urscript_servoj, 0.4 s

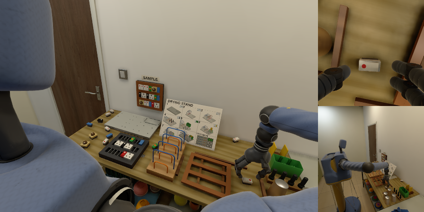R joints 120 62 -132 108 -72 9 31, 679 -503 70, -1 1 -100, -19 98 1, 69, tips 0 -47 176, 15 45 178, -15 45 178. Torso joints 691. Base. Camera -18 -268 738, 82 34 -45, 39 -92 2
servoj([2.0996, 1.0815, -2.3123, 1.8854, -1.2497, 0.1527, 0.5477])
rq_move(140)
set_thumb([0.000, -0.047, 0.176])
set_index([0.015, 0.045, 0.178])
set_middle([-0.015, 0.045, 0.178])
set_torso([0.691])
set_base([0.000, 0.000, 0.0000])

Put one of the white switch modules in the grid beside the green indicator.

servoj([2.0668, 1.0826, -2.3125, 1.8760, -1.2269, 0.1352, 0.5498])
rq_move(158)
set_thumb([0.000, -0.040, 0.176])
set_index([0.015, 0.038, 0.178])
set_middle([-0.015, 0.038, 0.178])
set_base([0.000, 0.000, 0.0003])
